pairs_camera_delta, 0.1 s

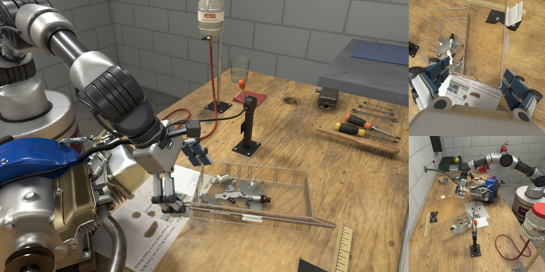R -22 108 647, 48 68 55, -29 72 -63, 118. Camera 637, -1 -83 -55

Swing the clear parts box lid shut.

position x=+2 y=-40 z=+16 rotation rx=+1.0 ry=-3.6 rz=-3.1 grip=-1
